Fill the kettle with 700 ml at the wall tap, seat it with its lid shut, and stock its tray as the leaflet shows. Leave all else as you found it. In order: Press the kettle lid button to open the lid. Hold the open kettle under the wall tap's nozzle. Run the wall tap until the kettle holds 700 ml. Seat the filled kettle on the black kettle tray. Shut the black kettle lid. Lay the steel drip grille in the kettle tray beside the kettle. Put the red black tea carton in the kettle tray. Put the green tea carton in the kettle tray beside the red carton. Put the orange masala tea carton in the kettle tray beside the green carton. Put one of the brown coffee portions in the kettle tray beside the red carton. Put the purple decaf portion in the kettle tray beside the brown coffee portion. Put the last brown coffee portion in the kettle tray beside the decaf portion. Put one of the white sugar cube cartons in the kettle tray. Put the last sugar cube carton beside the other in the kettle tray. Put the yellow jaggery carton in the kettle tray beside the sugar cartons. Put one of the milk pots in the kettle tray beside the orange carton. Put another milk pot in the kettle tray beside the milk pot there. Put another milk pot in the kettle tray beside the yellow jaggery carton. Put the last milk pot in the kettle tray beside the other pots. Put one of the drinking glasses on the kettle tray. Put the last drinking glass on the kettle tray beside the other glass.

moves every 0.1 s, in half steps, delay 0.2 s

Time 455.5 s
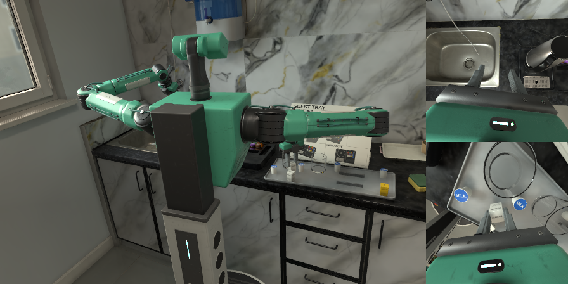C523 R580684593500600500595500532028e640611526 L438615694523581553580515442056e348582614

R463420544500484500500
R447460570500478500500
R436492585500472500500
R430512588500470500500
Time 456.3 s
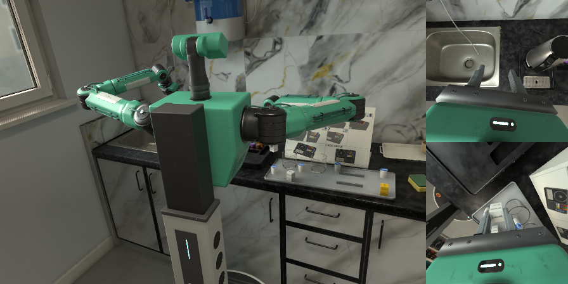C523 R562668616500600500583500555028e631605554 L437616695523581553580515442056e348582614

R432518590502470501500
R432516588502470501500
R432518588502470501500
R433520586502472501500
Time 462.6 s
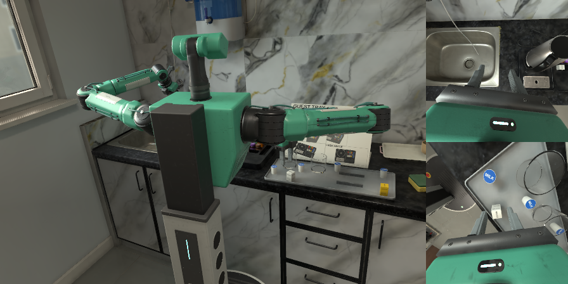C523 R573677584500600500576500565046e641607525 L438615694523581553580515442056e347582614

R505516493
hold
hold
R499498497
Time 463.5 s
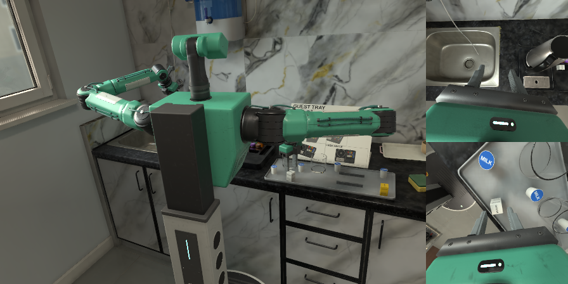C523 R576682580500600500577500564046e642608518 L438615694523581553580515442056e348582614

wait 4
R498516499
R498532499
R499540497
R501534498
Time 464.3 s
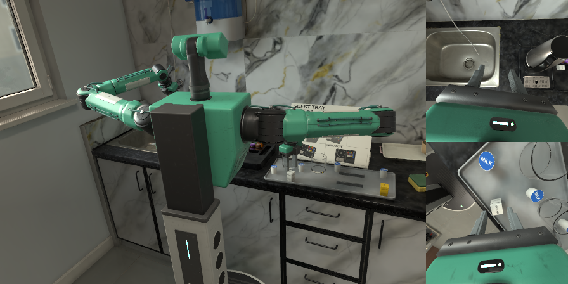C523 R575684580500600500577500564046e642609518 L437615694523581553580515442056e348582614

R501520498
hold
hold
R499500497500500500480
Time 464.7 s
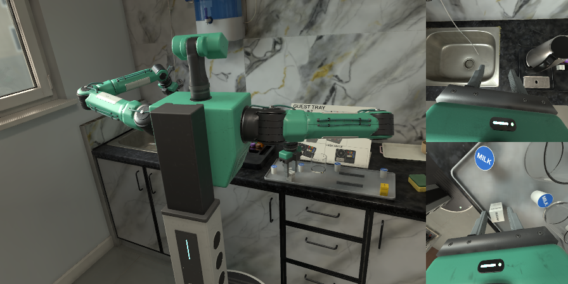C523 R575691580500600500577500564046e641612519 L438615694523581553580515442056e348582614

hold
hold
R501498498
hold
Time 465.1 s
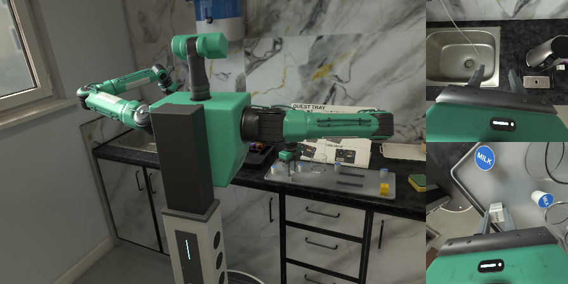C523 R575691580500600500577500564028e641612519 L437615694523581553580515442056e348582614

R501498498500500500497
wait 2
R499478497
R497456503
R486440527500496500500
R472440554500492500500
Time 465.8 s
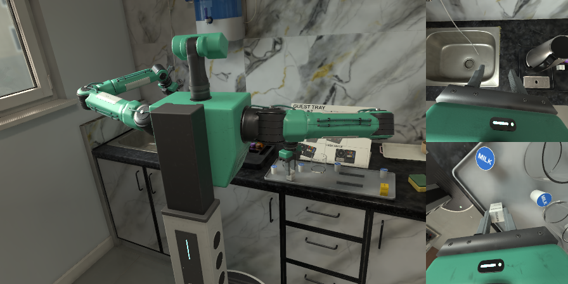C523 R575688580500600500577500564028e641611519 L438615694523581553580515442056e348582614

R460454577500488500500e483482596
R451472589500486500500
R449482594500486500500
R449484596500486500500
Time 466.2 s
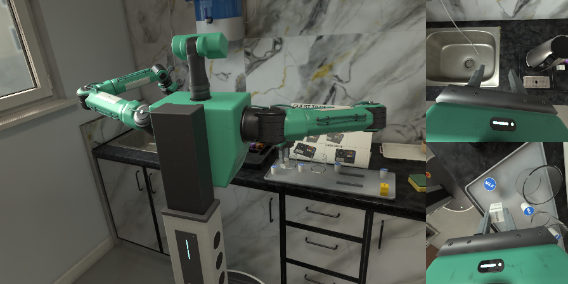C523 R569677593500600500573500569028e640608531 L438615694523581553580515442056e348582614

R449484594502486501500
R449484594502486501500
R449484594502486501500
R449484594500486500500e440490589
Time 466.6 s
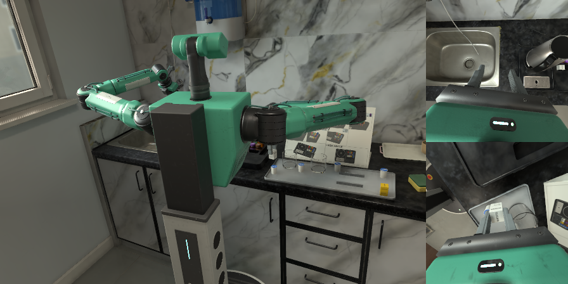C523 R558674613500600500565501576028e631608553 L437616694523581553580515442056e348582614

R451484595502486501500
R452482593502486501500
R451484595502486501500
R452490591503486499500
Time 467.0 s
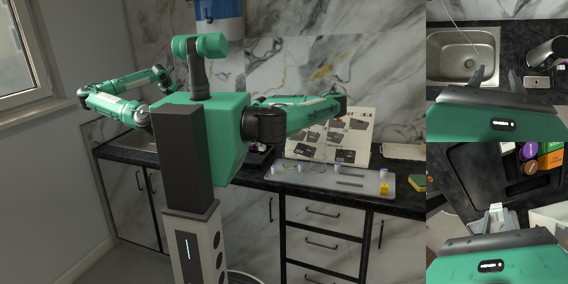C523 R548672634500600499557501582028e619606571 L437616695523581553580515442056e347582614

R458514583503488499500
R466538566502490501500
R481552536
R494550511e481520510
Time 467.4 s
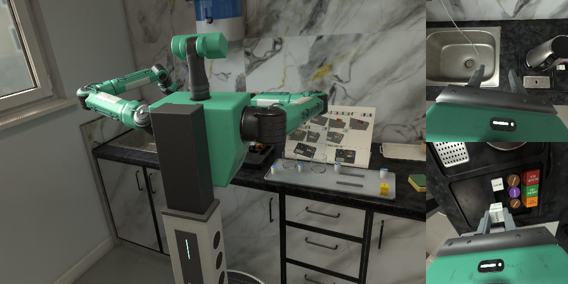C523 R538672652500600499549500587028e605607585 L437616694523581553580515442056e347582614

R503530497e496514501
R504510495e497506501
hold
hold
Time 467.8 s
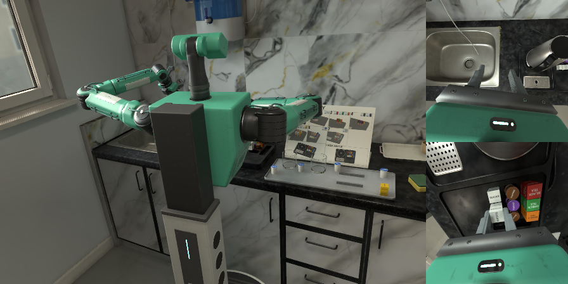C523 R536681656500600500548500588028e600611588 L438615694523581553580515442056e348582614

R501498498
hold
R503498497
hold
hold
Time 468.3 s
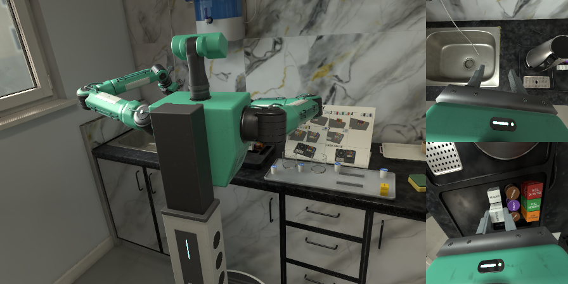C523 R536681656500600500548500588028e600611588 L437616694523581553580515442056e347582614

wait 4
R499504497
R494510498
R494516498500498500500
R499518497
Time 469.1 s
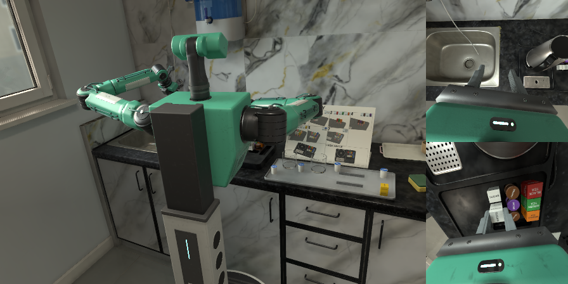C523 R537681655500600500548500588028e600612588 L437616694523581553580515442056e347582614

R501524498
R501526498
R501522498
R501516498
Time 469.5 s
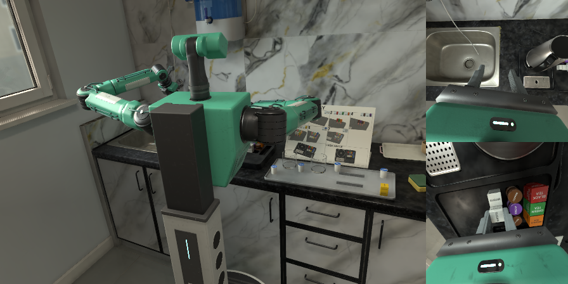C523 R536685656500600500547500588028e599614589 L437616694523581553580515442056e347582614

R501508498
hold
hold
hold
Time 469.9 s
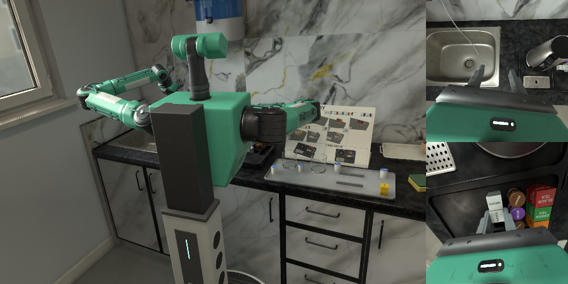C523 R536689656500600500547500588028e598616589 L437616694523581553580515442056e347582614

hold
R499498497500500500505
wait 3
R501488496
R501466496
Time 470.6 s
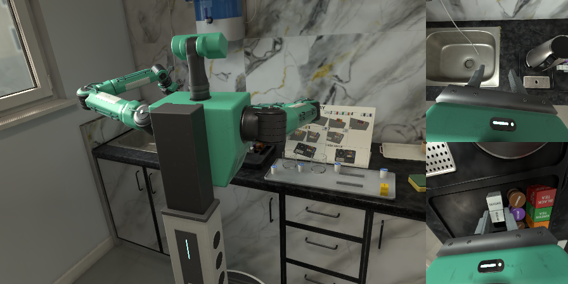C523 R535689656500600500547500588033e598616589 L437616694523581553580515442056e347582614

R503438497
R506410494e510452501
R520408480e528450487
R543426456e550460467
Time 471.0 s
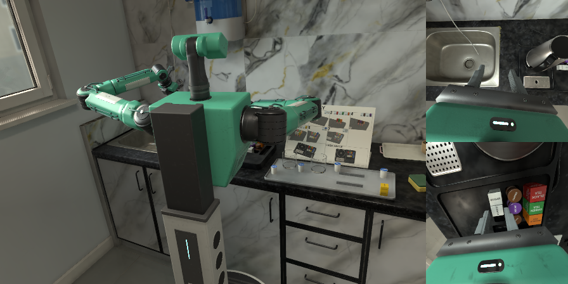C523 R536681656500600500547500588033e599613589 L437616694523581553580515442056e347582614

R567456437e568476448
R577484428500498500500
R581500423500498500513
R581506421
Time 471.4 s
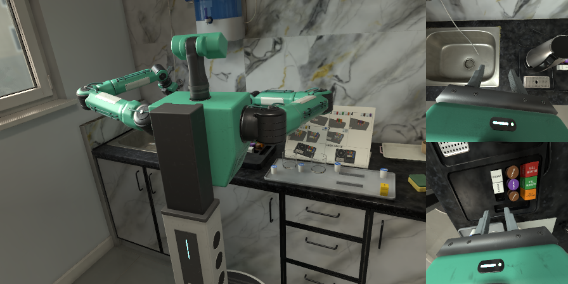C523 R546668646500600500547500588033e609605582 L437616694523581553580515442056e347582614

R581506421498498499500
R581506423e561498413
R581506423e555494411
R581504423500498500500e550492407
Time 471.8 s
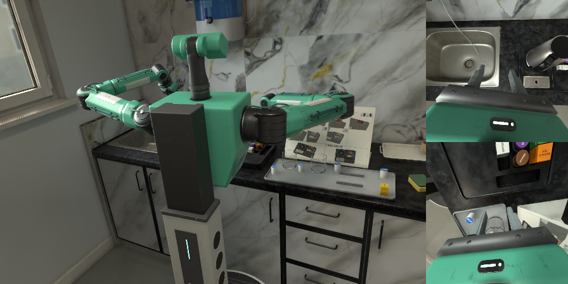C523 R562669630500600500546500589046e624605565 L437615694523581553580515442056e347582614

R581506421
R583506421
R583506421500498500500
R581504423
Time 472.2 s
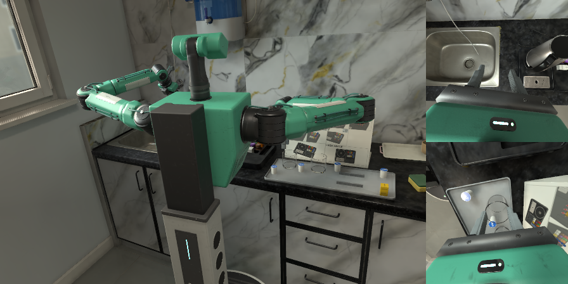C523 R579670614500600500545500589046e636604545 L437616694523581553580515442056e347582614

R581506421498498499500
R581506421e514492395
R581506423e510486395
R581504423500498500500
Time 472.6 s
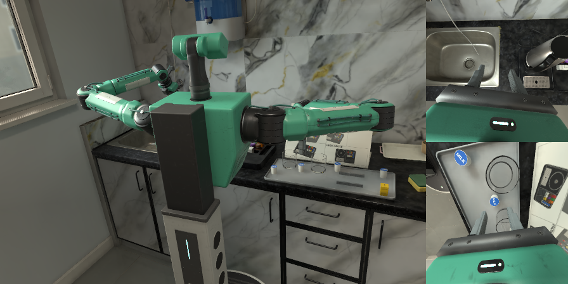C523 R596672598500600500544500590046e642604521 L438615694523581553580515442056e347582614

R579506422
R581504421
R581506421499498497500
R581504423
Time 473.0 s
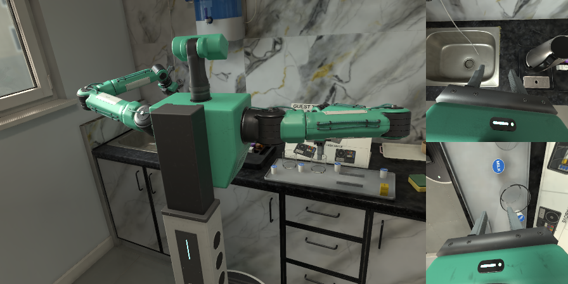C523 R613673583499600500543500590046e643602498 L438615694523581553580515442056e348583614

R578506424500498500500
R579506422
R579504422
R581504423
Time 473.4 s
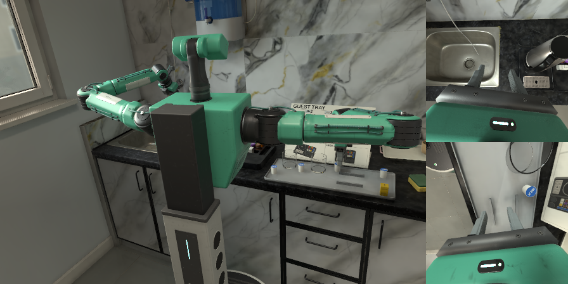C523 R628674568500600500542500591046e639601478 L438615694523581553580515442056e348583614

R581506423498498499500
R579506422
R579506422501498498500
R579508422501498498500
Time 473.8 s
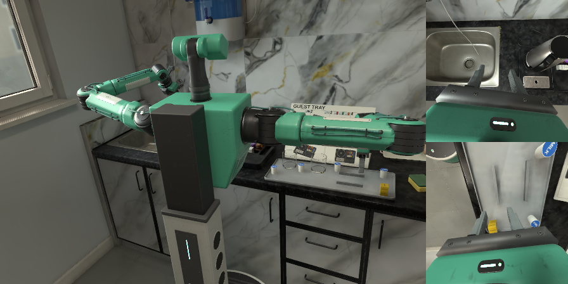C523 R647676551499600500541500591046e633599463 L438615694523581553580515442056e348583614

R563516437
R539530461
R516530485
R504514495
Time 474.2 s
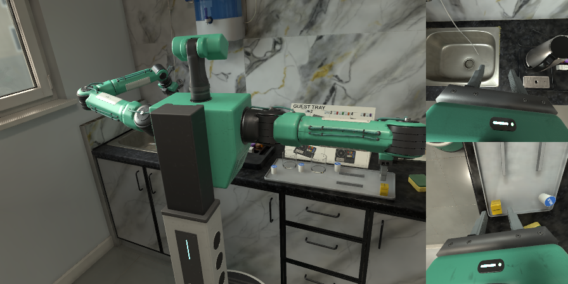C523 R661678538500600500540500592046e628597455 L438615694523581553580515442056e348583614

hold
hold
hold
hold
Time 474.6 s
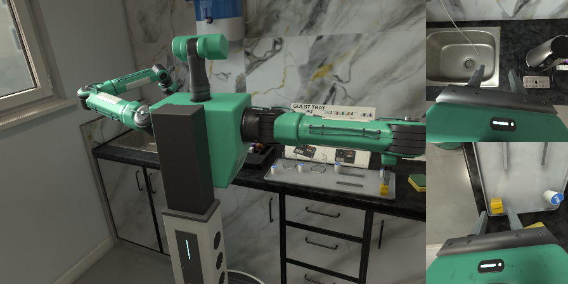C523 R663682536500600500540500592046e628596455 L438615694523581553580515442056e348583614

hold
R497498501
R496498501
hold
R498498499
hold
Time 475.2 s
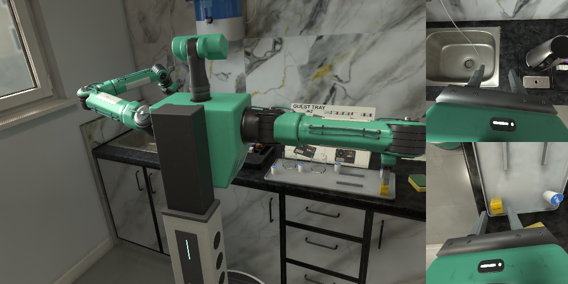C523 R663682536500600500540500592046e628596455 L438615694523581553580515442056e348583614

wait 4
R498510499
R496524501
R496532501
R498532499
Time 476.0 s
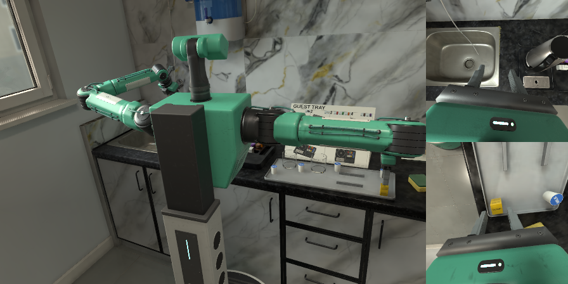C523 R663682536500600500540500592046e629597455 L438615694523581553580515442056e348583614

R499528497
R499522497
hold
R498502499
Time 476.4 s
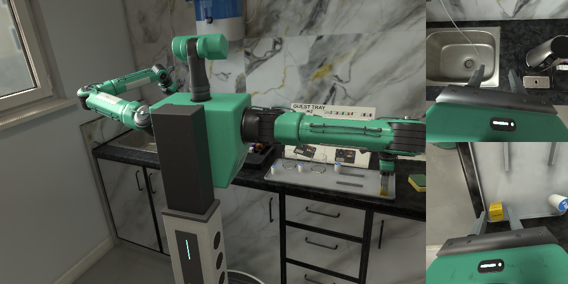C523 R662690536500600500540500592046e630597457 L438615694523581553580515442056e348583614

hold
R498498499500498500480
hold
R498498499500500500500
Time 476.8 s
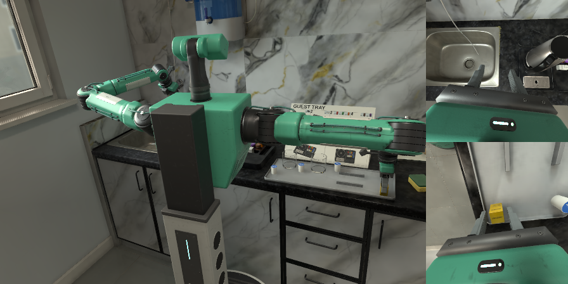C523 R662691536500600500540500592046e630597458 L438615694523581553580515442056e348583614

hold
hold
R499498497500500500497
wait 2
R498498499
R498494499
R498476499
R498454499
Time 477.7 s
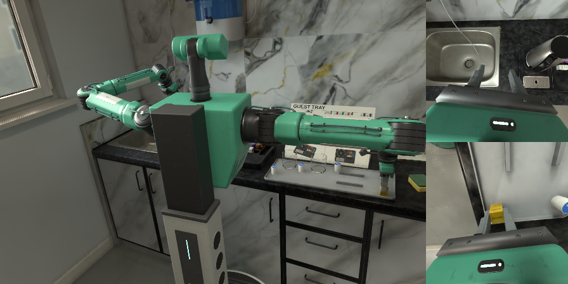C523 R662691536500600500539500592028e630597458 L438615694523581553580515442056e348583614

R492426506e490502480
R482410515e493504485
R459424538500502500500e501504503
R436454560
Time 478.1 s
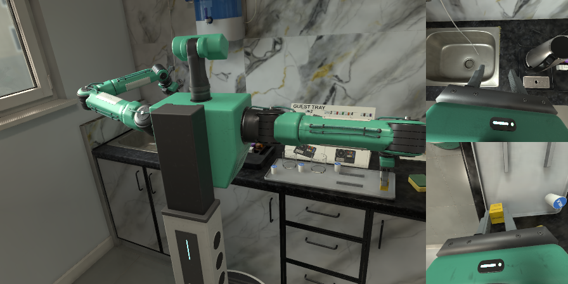C523 R662683537500600500539500592028e629597455 L438615694523581553580515442056e348583614

R422476574
R420486575500502500500
R417490577
R420490575
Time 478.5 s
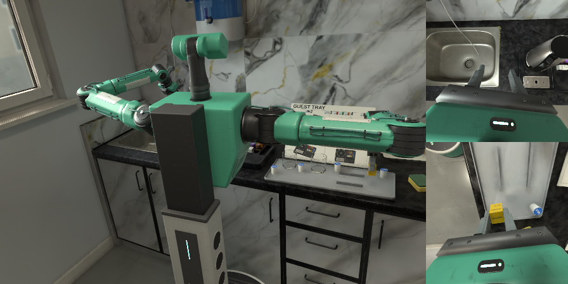C523 R651671548500600500540500592028e631597459 L438615694523581553580515442056e348582614

R420490575502502501500
R419490577
R419492577e530506589
R420492575500502500500e525502596
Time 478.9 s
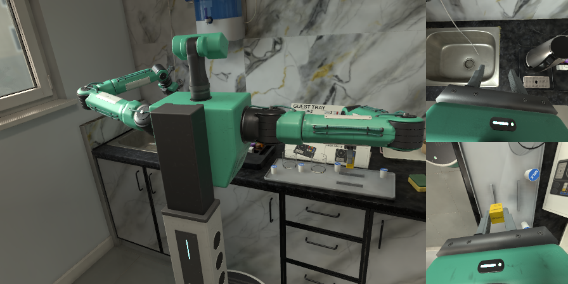C523 R634670564500600500541500591028e637599472 L438615694523581553580515442056e348582614

R418490575
R418490575
R417490577501502503500
R419490577
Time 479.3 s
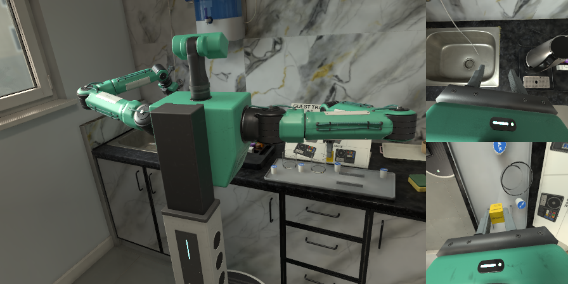C523 R619668578501600500543500590028e642600491 L438615694523581553580515442056e348582614

R421490574500502500500e498498612
R420490575
R419490577502502501500
R420490575
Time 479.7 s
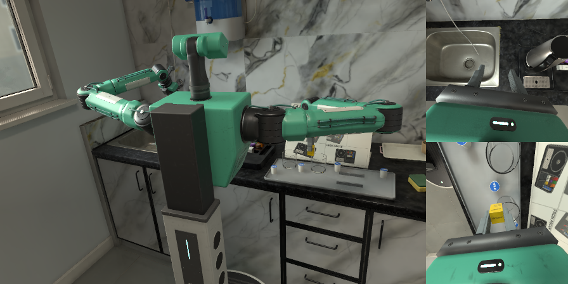C523 R600667596500600499544500590028e643601514 L438615694523581553580515442056e348582614

R418490575
R421490574500502500500
R420490575e456496610
R420490575
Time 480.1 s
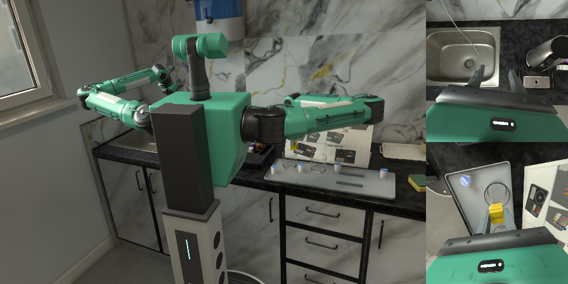C523 R584665612500600500545500589028e638602537 L438615694523581553580515442056e348582614

R420490575502502501500
R420490575
R420490575502502501500
R421492574e431500586
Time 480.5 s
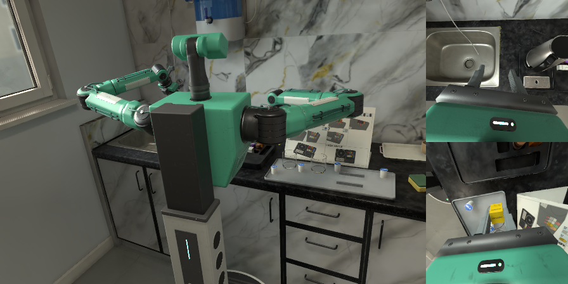C523 R567663629500600499546501589028e628602559 L437616694523581553580515442056e347582614

R424504570502502501500e426502582
R430522566e428512572
R452556546e444532550
R477582524e465546526
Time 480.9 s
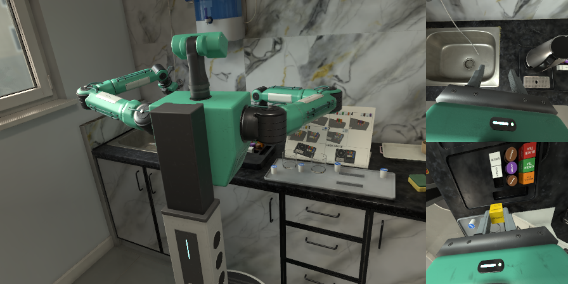C523 R550662645500600500547500588028e614602577 L437615694523581553580515442056e347582614

R494584504e481546510
R501560498
R503530497
R501510496
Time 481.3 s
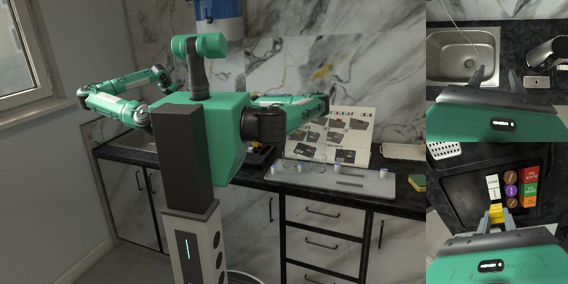C523 R543675652500600500547500588028e606609584 L437616695523581553580515442056e347582614

hold
hold
hold
hold
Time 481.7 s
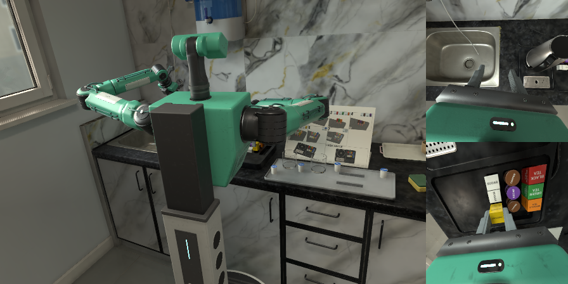C523 R543681652500600500547500588028e606611584 L437616694523581553580515442056e347582614

R503498497
R504496495
hold
hold
hold
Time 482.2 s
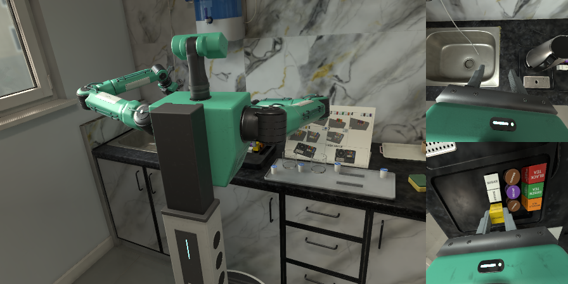C523 R543681651500600500547500588028e606611584 L437616694523581553580515442056e347582614

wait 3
R498504499500502500500
R496508501
R493510502
R493508502
R496514501
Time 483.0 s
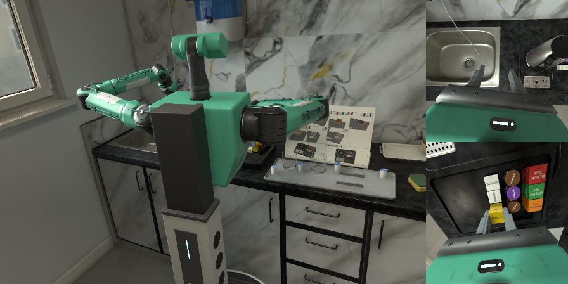C523 R543682652500600500548500588028e606612584 L437616694523581553580515442056e347582614

R499518497
R501524496
R503524497
R503522497
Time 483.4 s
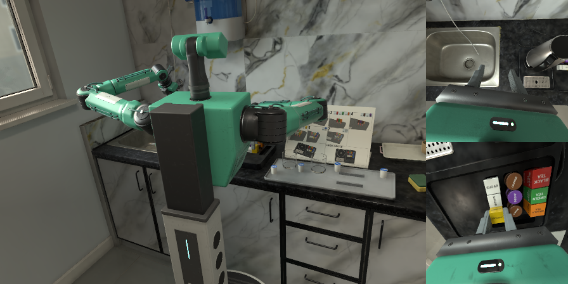C523 R542685652500600500548500588028e604614585 L437616694523581553580515442056e347582614

R503518497
hold
hold
hold
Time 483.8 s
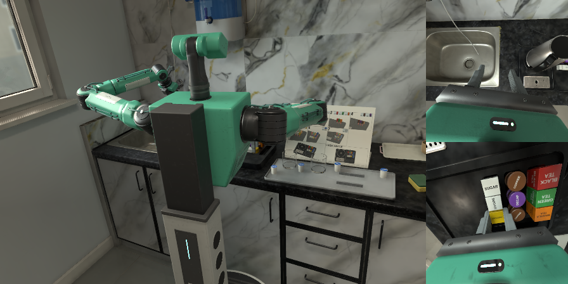C523 R542690652500600500548500588028e604617584 L437616694523581553580515442056e347582614

R501498498
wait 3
R501498498500500500505
hold
hold
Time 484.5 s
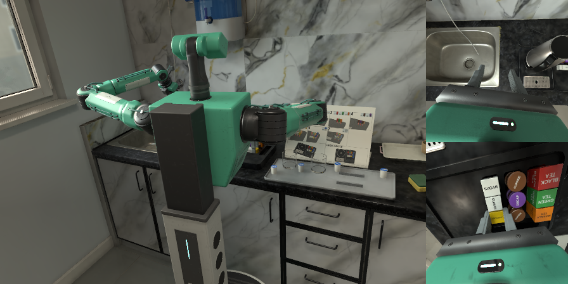C523 R542690652500600500548500588028e604617584 L437616694523581553580515442056e347582614

hold
R501486496
R501466496
R503440492500502500500e508466501
R504418482500508500500e517454495
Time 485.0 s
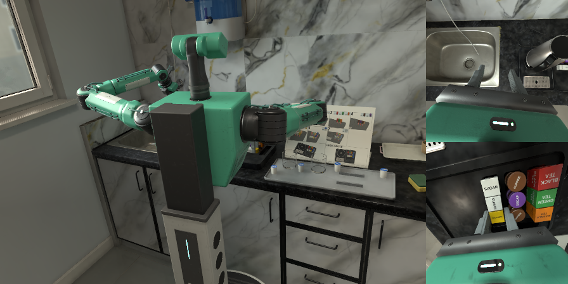C523 R542690652500600500548500588033e604616584 L437616694523581553580515442056e347582614

R510420467500518500500
R516450448500528500500
R521480435500536500500
R524500432500538500500
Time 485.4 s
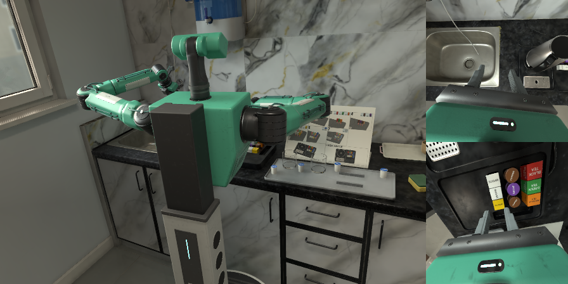C523 R543675649500600500553500585033e608609583 L437616694523581553580515442056e347582614

R522506432500538500513
R522508432497538501500
R522508432497538501500e537504456
R522510432500538500500e535504455
